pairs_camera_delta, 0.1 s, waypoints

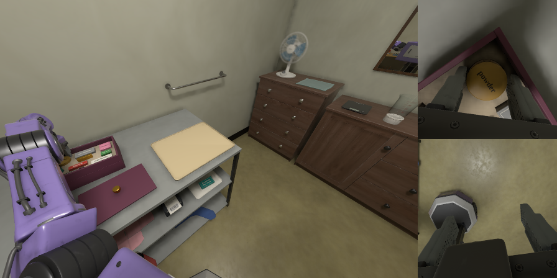R 605 142 286, 0 76 65, 92 26 -31, 94. L -710 99 671, -21 73 65, 15 -64 76, 60. Base. Camera 597, 0 -76 -65

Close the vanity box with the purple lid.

R: position x=+0 y=-1 z=+0 | L: position x=+0 y=-11 z=-10 rotation rx=-0.1 ry=+0.8 rz=+0.3 grip=-1 | base forward=+0 left=+0 turn_left=+0.0
